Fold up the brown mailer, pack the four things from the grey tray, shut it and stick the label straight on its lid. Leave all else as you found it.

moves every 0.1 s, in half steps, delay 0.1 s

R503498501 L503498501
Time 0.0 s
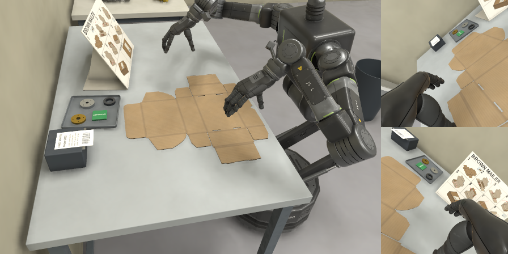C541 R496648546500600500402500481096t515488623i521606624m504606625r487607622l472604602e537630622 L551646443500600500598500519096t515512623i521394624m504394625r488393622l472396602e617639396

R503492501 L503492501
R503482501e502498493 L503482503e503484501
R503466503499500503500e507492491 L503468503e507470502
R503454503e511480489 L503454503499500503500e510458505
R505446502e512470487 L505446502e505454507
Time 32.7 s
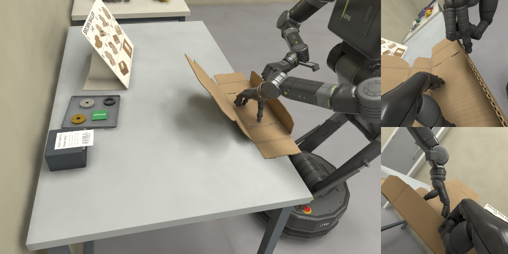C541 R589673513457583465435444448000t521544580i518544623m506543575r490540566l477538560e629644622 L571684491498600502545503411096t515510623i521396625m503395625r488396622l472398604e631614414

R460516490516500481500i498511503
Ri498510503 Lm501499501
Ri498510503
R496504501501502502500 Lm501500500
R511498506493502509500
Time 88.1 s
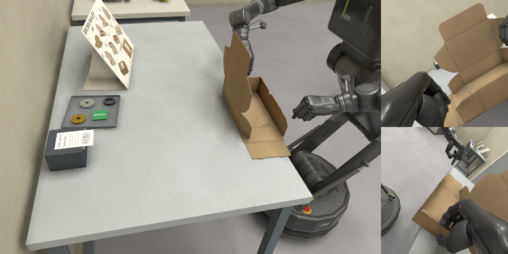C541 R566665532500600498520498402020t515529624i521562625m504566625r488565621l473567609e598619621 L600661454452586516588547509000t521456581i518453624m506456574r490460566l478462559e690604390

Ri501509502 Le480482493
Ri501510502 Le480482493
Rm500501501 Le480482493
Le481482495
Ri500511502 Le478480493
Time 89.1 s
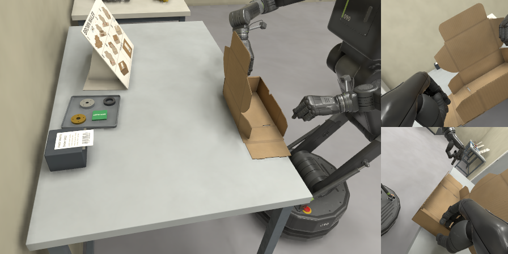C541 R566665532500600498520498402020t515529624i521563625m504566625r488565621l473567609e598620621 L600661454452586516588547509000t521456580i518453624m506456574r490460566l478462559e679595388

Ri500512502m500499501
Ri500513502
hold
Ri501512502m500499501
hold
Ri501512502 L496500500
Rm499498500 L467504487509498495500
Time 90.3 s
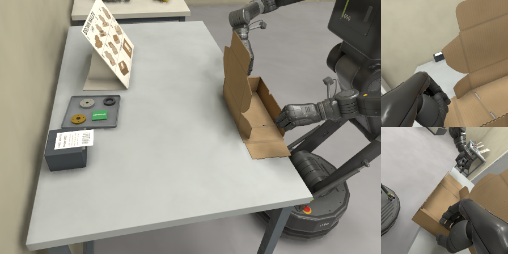C541 R566665532500600498520498402020t515529624i521564625m503565625r488565621l473567609e598619621 L581664445461587531592534521000t521456581i518453624m506456574r490460566l478462559e671591388

Rm500499500 L401536472525486488500
L406544485522486491500
Rm501499500 L428550507519488495500
L453552527514490497500e449544528
L484538543
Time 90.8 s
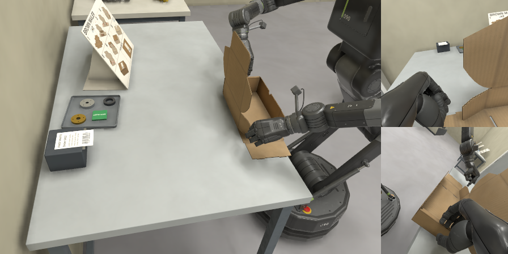C541 R566665532500600498520498402020t515529624i521565625m504565625r488565621l473567609e598619621 L560674442465582545591520536000t521456580i518453624m506456574r490460566l478462559e656597392

L508518553499500503500
Ri499512501 L528504549496502506500
L543500543494504507500
L546500542490504508500
Ri499511502 L542500548489504511500e507516502
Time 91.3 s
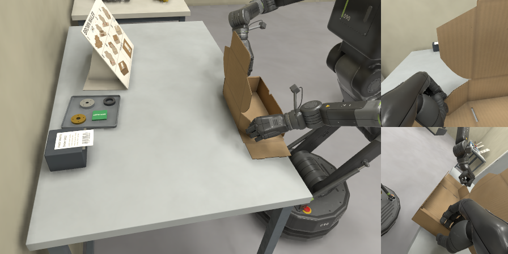C541 R566665532500600498520498402021t515529624i521566625m504565625r488565621l473567609e598619621 L564677453462582544591523535000t521456580i518452625m506456574r490460566l478462559e653604395

Rm500499501 L533500556486500514500e490524513
Ri500510503 L522498562482496514500i499500500
L509496567480490514500
L498496567478488515500
L483496562476486516500
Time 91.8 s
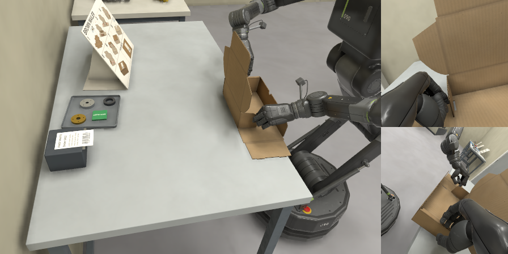C541 R566665532500600498520498402021t515529624i521566626m504564625r488565621l473567609e598619621 L570677467451582530586539534000t521456580i517451625m506456574r490460566l478462559e650610399

Ri500509502 L473496558474482516500i500501500e437548565
L467494547475478514500i500501500e438544571
L464494540475476514500e443540574
Rm499500500 L462494530476474511500e449538573
L462494523476472509500e454534576
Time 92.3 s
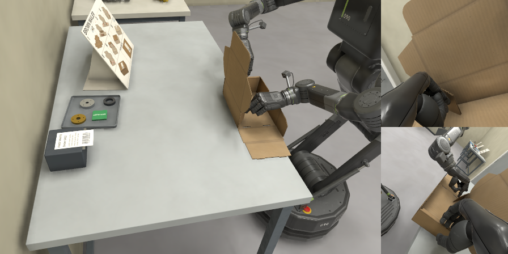C541 R566665532500600498520497402021t515529624i521566626m504565626r488565621l473567609e598619621 L563675478438579503574556537000t521456580i517454624m506456574r490460566l478462559e636622415

Ri501508501 L471496513483480507500e468522555
L485498506493490503500
L506492493504504499500i499498501
Ri500506501m501500500 L523478482513516495500i499497501
Ri500505502 L536466471517522493500
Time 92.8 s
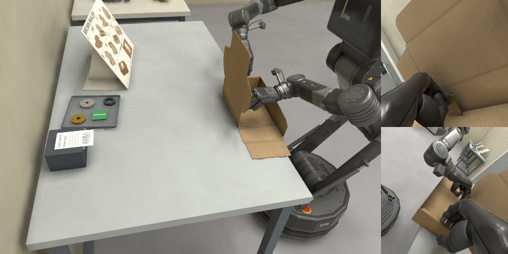C541 R566665532501600497520497402021t515529624i521567625m503564625r488565621l473567609e598619621 L560674480436577492569561539000t521456580i517453624m506456574r490460566l478462559e630626424

L544460464514520492500
Ri500505502m500501501 L551460459508518493500
Ri500505502m500501500 L555462455502518493500e555444427
L560470451496522491500i500501500e564436428
L567474450493528488500e577428427
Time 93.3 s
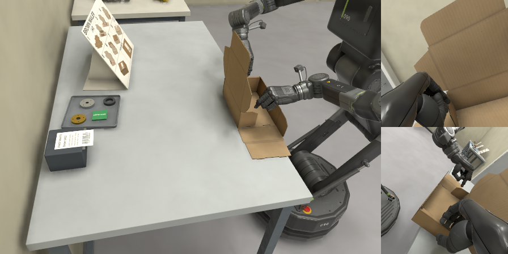C541 R566665532501600497520497402021t515529624i521566626m504564625r488565621l473567609e598619621 L573664471441581508578554531000t521456580i517451625m506456574r490460566l478462559e642615406

Ri501505501 L572482453492530486500
L576486453495532487500
L581494454497530493500
Ri500505501 L587500453499526496500
L567504468499518498500
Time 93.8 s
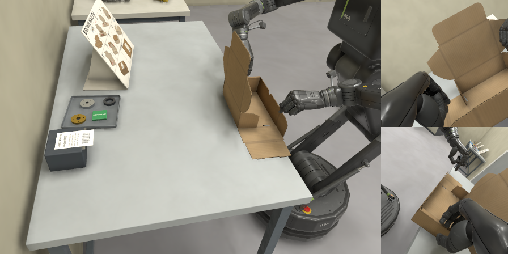C541 R566665532501600497520497402021t515529624i521565626m504565625r488565621l473567609e598619621 L592661459452586517588548507000t521456580i517452624m506456574r490460566l478462559e666599390

L533502485
hold
hold
hold
Ri501504501
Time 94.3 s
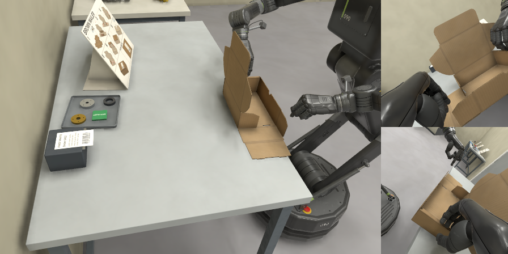C541 R566665532500600498520498402021t515529624i521565625m504565625r488565621l473567609e598620621 L599661456453586520588547502000t521456580i517452624m506456574r490460566l478462559e678595387

Ri501504502 L496500500
L493500498
Rm499501501
L494500502
hold
hold
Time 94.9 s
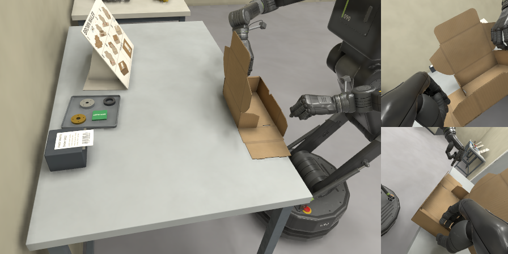C541 R566665532500600498520498402020t515529624i521564626m504565625r488565621l473567609e598619621 L599662456453586520588547502000t521456580i517452624m506456574r490460566l478462559e678595387

Rm501500500 L498504501
L506530504499500498500
Ri500506501 L511556506500500496500e476520505
L508566505500500494500
L494556502500502494500
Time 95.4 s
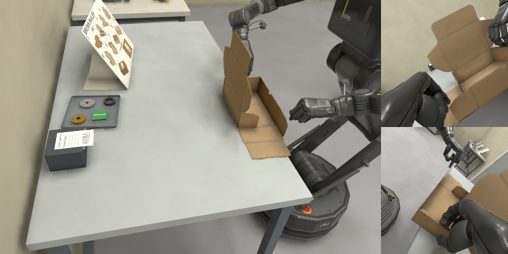C541 R566665532500600498520498402020t515529624i521564626m504565625r488565621l473567609e598619621 L600667457454587520589546502000t521456580i517452624m506456574r490460566l478462559e676597388

L475536501500504489500
L455514500499504487500
L440498506499506487500
L437492514499508486500
L437490525500508483500e430480512
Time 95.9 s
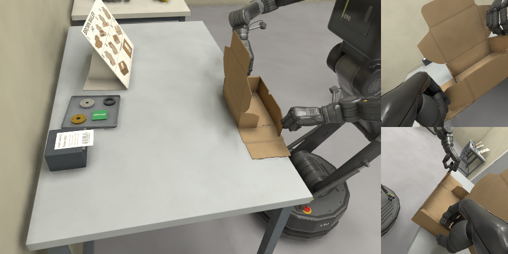C541 R566665532500600498520498402020t515529624i521565625m504565625r488565621l473567609e598619621 L594675457462590521592539499000t521456581i517453624m506456574r490460566l478462559e668599390

Rm499500500 L444490537500506483500e421478518
Rm499501500 L454492548498506484500e419480523
L465494554498508484500e421480529
Ri500507502 L478496560497508482500
L490496562497506482500
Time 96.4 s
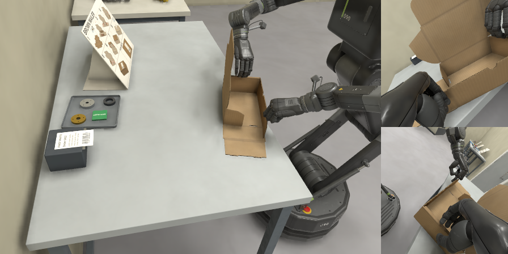C541 R566665532500600498520498402020t515529624i521564625m504565625r488565621l473567609e598619621 L582674466477595523596526493000t521456581i517453624m506456574r490460566l478462559e649595394

L506498560497504482500
L517498560495504483500
Ri501508502 L530500555493502481500i500499501e446482532
L536500544493502481500e456486530
L527500526e473488519
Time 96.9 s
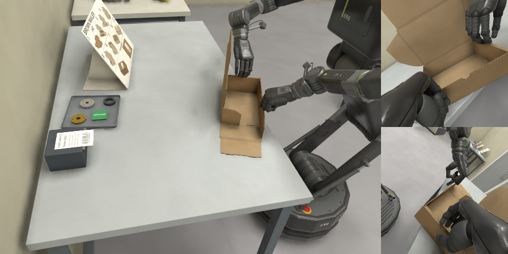C541 R566665532501600498520498402020t515529624i521564625m504565625r488565621l473567609e598619621 L584673481492598520599510488000t521456581i517452625m506456574r490460566l478462559e634591403

Ri500508502 L507496508e491492505
L483476485501500504500e511482489
L468456467504500509500e527466475
Ri500508503 L460442453504500509500e537454468
L467446444503500507500e545456467
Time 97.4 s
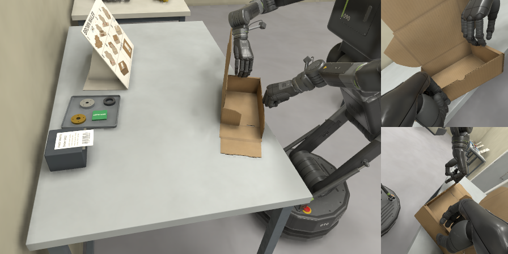C541 R566665532501600498520498402020t515529624i521564625m504565625r488565621l473567609e598619621 L585669481494598519599508488000t521456580i518453624m506456574r490460566l478462559e633586403

Ri501509503 L493460432499494515500e569486458
L523480422496488527500e594518450
L542492419492486535500e615542449
L540498420492486535500e615542459
Ri500510501 L527512421493486531500e601538472
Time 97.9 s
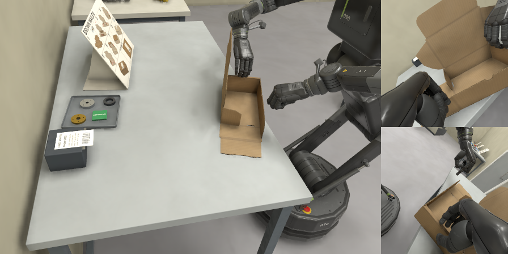C541 R566665532501600498520498402020t515529624i521564626m504565625r488565621l473567609e598619621 L585661465476596517597525494000t521456580i518453624m506456574r490460566l478462559e652585392

L512530427494488524500e571530485
L496558429498492516500e541528495
Ri501511502 L483574434499494509500
R501522504504500500500 L478578442500496504500
R501520504 L481566456
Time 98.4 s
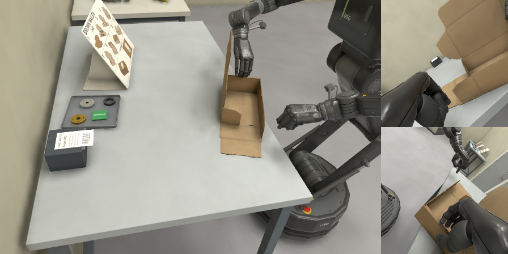C541 R566665532500600498520498402021t515529624i521565625m504565625r488565621l473567609e599619621 L587670446458590510590543501000t521456580i518453624m506456574r490460566l478462559e668593388

R501514504 L488552475501498502500
R501506504i500510503 L493542488
L497536497e481518507
L497530499
R503508501503498501500 L505520502500498500500
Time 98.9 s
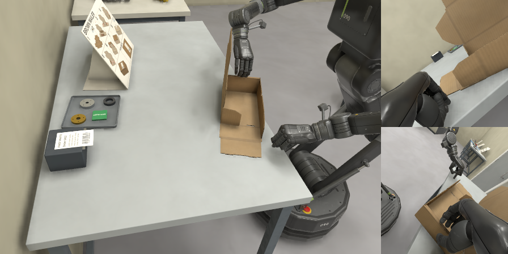C541 R566665533500600499519499402021t515529624i521566626m504565625r488565621l473567609e598619622 L584683439456589510590544502000t521456580i518453624m506456574r490460566l478462559e665599390

R503508501503496501500 L514508503500494500500
R502508499503494501500i501507501 L519502505500494500500
R502508499502492499500 L521500505499494498500
R502508499502492499500 L519500505499494498500
R502508499502494499500i500506500 L521496505499494503500
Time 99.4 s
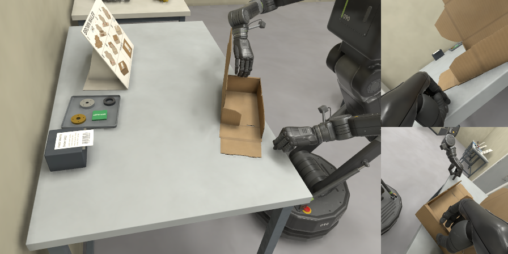C541 R566665533500600499523499403022t515529624i521567626m504565625r488565621l473567609e598619621 L587686440456589508590544505000t521456581i517452625m506456574r490460566l478462559e665601391

R503508501503496501500i500505500 L526474505496496512500
R503510501 L533452502492498524500i499499500
R503514501i500504501 L542446503491498531500
R503520501i500503501 L552458506492498535500i500498501e528508500
L557472510492498535500i500498501
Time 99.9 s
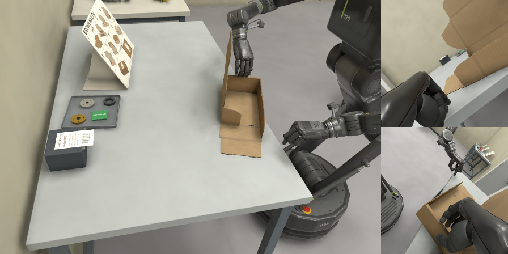C541 R566665533500600499526499403022t515529624i521567625m504565625r488565621l473567609e597619620 L594678440444583503583556506000t521456581i517454624m506456574r490460566l478462559e672601389

R501520504i501503501 L562480510493498537500
Ri501504502 L562486510493498537500e528538511
L560488511492498535500
Ri500504502 L540492508496498523500
L515496505
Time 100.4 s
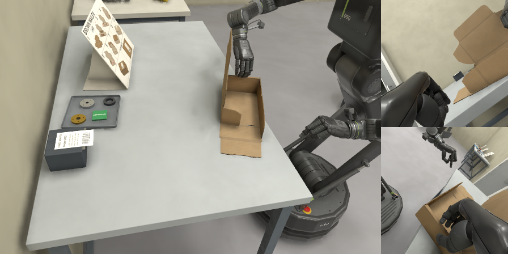C541 R566665532500600498526498403021t515529624i521565625m504565625r488565621l473567609e598619620 L609672442422562497562578503000t521456581i518452625m506456574r490460566l478462559e678608391

hold
hold
R500504504
R501488502t500497500i500508501m500503500r500503500l500503500
R499478492502506499500t500491500i500514500m500508500r500509500l500509500
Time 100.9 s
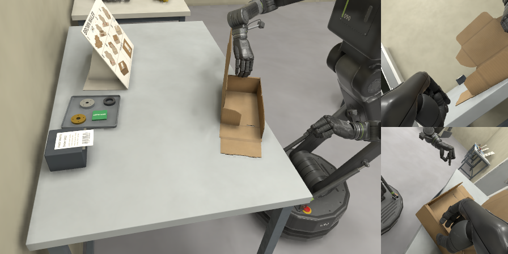C541 R566665533500600499526499403022t515529624i521566626m504565625r488565621l473567609e597619620 L611672443419559496559581503000t521456581i518452625m506456574r490460566l478462559e678609391

R498472477500514500500t501486500i500514499m501513500r500511500l500513500
R497476465498522501500t501483500i500513499m501515500r500512500l500516500
R497482454498526501500t500482500i500513499m500517500r500514501l500514499
R496488450500528500500t500484500i500512500m500516500r500516500l500512498
R495490448500530500500r500514500
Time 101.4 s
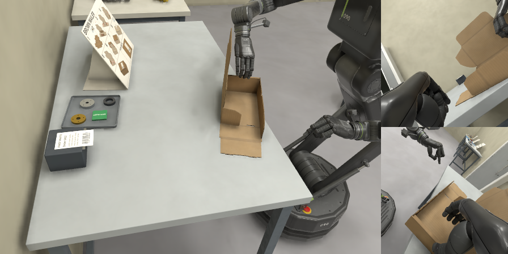C541 R565660525500600499510499401064t515508624i521588625m504586625r487584622l472588609e596619618 L610672443419559496559581503000t521456581i518452625m506456574r490460566l478462559e678609391

R496498450498528501500r500508499
R495508455498524501500t500498500l500502499
R496526463500518500500 L501498502498500501500
R494540472500514500500
R495550476498510501500l501500500
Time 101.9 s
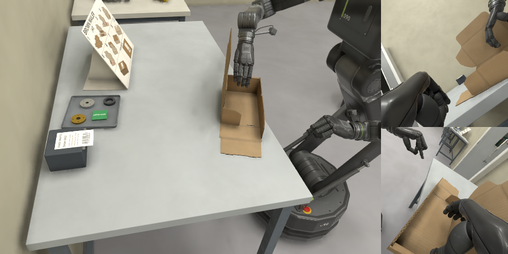C541 R564662513500600499490499401079t515500624i521594626m504594625r487594621l472594607e593622610 L610672443419559496559581503000t521456581i518452625m506456574r490460566l478462559e678609391

R496554478498508501500
R495554483
R496552489501504502500
R499548496
R500544500
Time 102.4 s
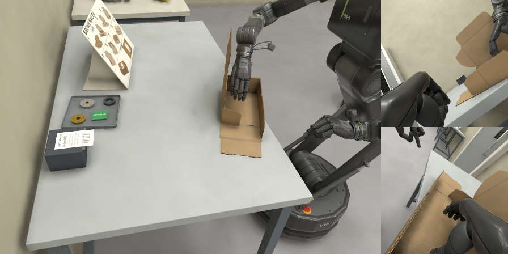C541 R563676509500600499484499401079t515500624i521594626m504594625r487594621l473594607e595629605 L610672443419559496559581503000t521456581i518452625m506456574r490460566l478462559e678609391

R499540503
R499534503
R501528502
R501522502
R503512503500494500500
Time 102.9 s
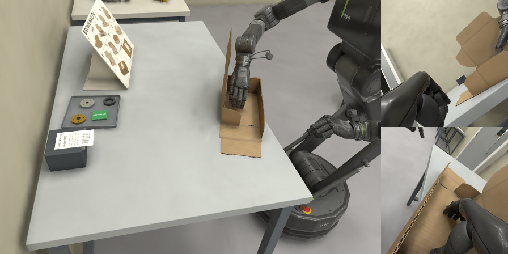C541 R563684508499600499484499401080t515498624i521594626m504593625r487594621l473593607e597632603 L610672443419559496559581503000t521456581i518452625m506456574r490460566l478462559e678609391

R507512506499486498500e494494502 L498500501
R509512507499482498500
R508512510499480498500
R511512511500480500500t500502501
R511512511500480500500t499501500
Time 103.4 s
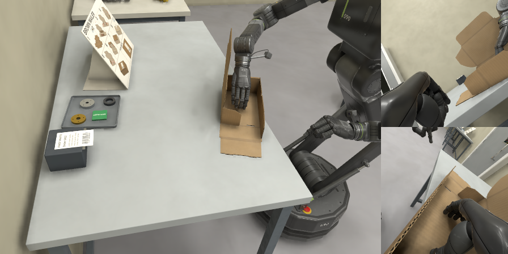C541 R564684509500600499496499400079t516500624i521594626m504594625r487594621l473593607e596631603 L610672442419559496558581503000t521456581i518452625m506456574r490460566l478462559e678609391

R511512511497482499500 L499498503
R508512510497482499500m500500501
R508512510499482498500t499498500
R508512510499480498500
R510512509499480498500t499496500m501500500
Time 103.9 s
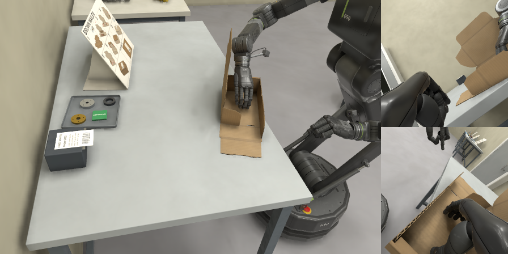C541 R566684509500600499512499401076t515503625i521594626m503594625r487594621l473593607e595630603 L610672443419559496558581503000t521456581i518452625m506456574r490460566l478462559e678609391

R510514509499482498500
R507516508499488498500t499495500
R504520509t500495499
Rt500495499
R500520511t500494499
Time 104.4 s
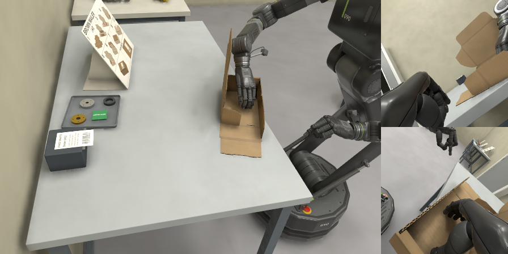C541 R568684509500600499521499402078t515502625i521594626m504594625r487594621l473593607e594629601 L611672442419558496558581503000t521456581i518452625m506456574r490460566l478462559e678609391

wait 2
Rt500494499 Le509502501
Le524506501
Rt500493499 Le537508503
Le540508504
Le538508504
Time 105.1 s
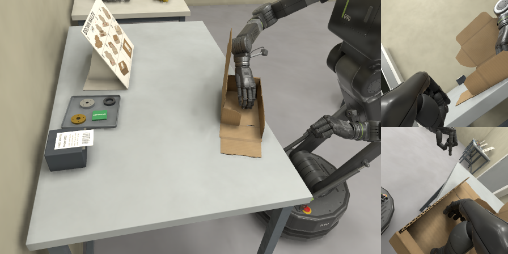C541 R568684509500600499521499402078t515501624i521594626m504594625r487594621l473593607e594629601 L611672443419559496558581503000t521456581i518452625m506456574r490460566l478462559e682610392

Le539510506
Rt501493500 Le537510507
Le535508508
Rt501492500 Le533508508
Rt501492499 Le533508508
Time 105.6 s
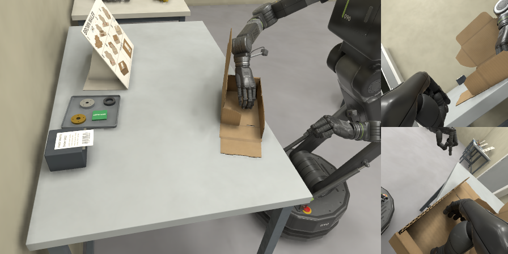C541 R568684509500600499521499402078t515501625i521594626m504593625r487594621l473593607e594629601 L611672442419559496558581503000t521456581i518452625m506456574r490460566l478462559e692613393

Rt501493499l499502500 Le534510510
Rt500507501i500497501m500498501 Le534510510
Rt501518501i500492501m500495501 Le536512514
Rt501527500i499488500m500492500 Le536512516
Rt501530499i499487500m500491500 Le537514518
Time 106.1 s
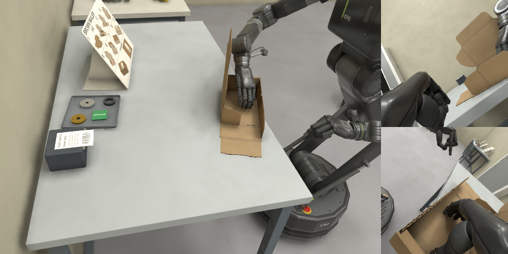C541 R568684510500600499521499402079t515499625i521591626m504594625r487594621l472595607e594629602 L611672443419559496558581503000t521456581i518452625m506456574r490460566l478462559e700615396

Rt501527499 Le538514520
Rt501519499i500496500m500501500 Le541516523
Rt501510500i501500500m500503500 Le542516525
Rt501502500i501503500m500505500
Rt500499500i500505500
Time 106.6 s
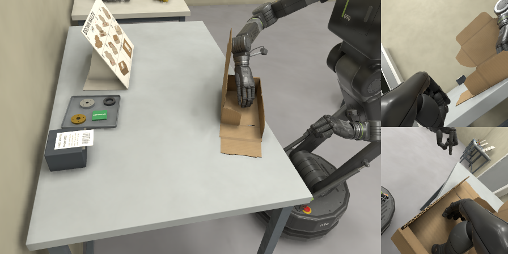C541 R567684511500600500521500402064t515508625i521585626m504589625r487594621l472595607e594629602 L611672443419559496559581503000t521456581i518452625m506456574r490460566l478462559e710619401

Rt500498500i500506500m500503500
Rt500497500i500507500
Rt500497500m500502500
Ri500505499
Rt500497500 L489500504502504495500
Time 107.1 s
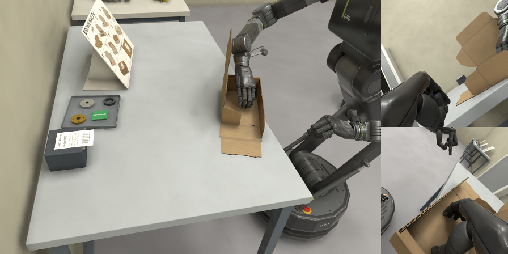C541 R567684510500600499522499402071t515504625i521588626m504593625r487594621l472595607e594629602 L611672442419558496558581503000t521456581i518452625m506456574r490460566l478462559e711619402

L469502510503512486500
L454502514506520476500
Ri500501500 L448502514506524472500
L448504514505524470500
Rt501497500 L448504516506524472500
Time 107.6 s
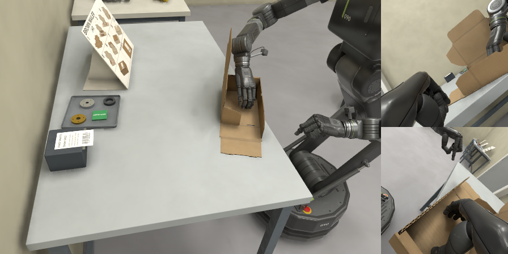C541 R568684510500600499522500402075t515503625i521593625m504593625r487594621l472595607e594629601 L602673445430571509571571497000t521456581i518452625m506456574r490460566l478462559e706617399

L448504516506524472500
L448504516506524472500
L448504516504524473500
L446502517505522474500
L446502515506520476500
